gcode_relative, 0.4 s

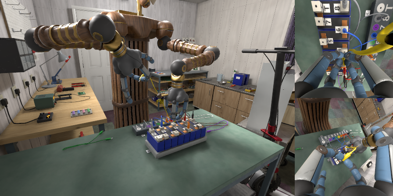R 505 -359 387, -17 69 -71, 97 22 -2, 6, tips 0 -13 162, 116 0 177, 0 13 161, -115 0 177. L 565 -160 153, 1 0 -100, -86 -51 -1, 6, tips 0 12 179, 14 1 179, 0 -14 180, -12 -1 180. Base. Camera 1030 -773 529, -71 62 -33, 65 76 1

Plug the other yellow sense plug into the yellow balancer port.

T1 G91 G1 X0.0 Y0.0 Z0.0 A0.0 B0.0 C0.0 S0.0
T2 G91 G1 X-2.9 Y-3.0 Z-3.4 A0.0 B0.0 C0.0 S0.0
T2 M100 (thumb) 0.0 4.9 4.8
T2 M100 (index) 7.8 0.0 6.8
T2 M100 (middle) 0.0 -7.8 6.9
T2 M100 (ring) -7.9 0.1 6.9
